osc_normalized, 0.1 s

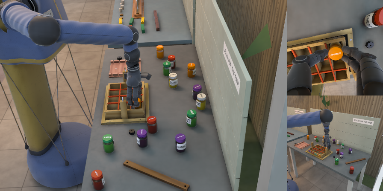R 704 -295 91, 0 -1 -100, 1 -100 1, 40, tips 0 -32 176, 15 30 178, -15 31 178. Base. Camera 1214 -1734 1185, -25 78 -58, 96 27 -6

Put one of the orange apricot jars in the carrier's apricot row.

[0.000, 0.000, 0.000, 0.000, 0.000, 0.000, 0.43, 0.000, 0.000, 0.000, 0.000, 0.007, 0.000, 0.000, 0.000, 0.000, 0.000, 0.000, 0.000]
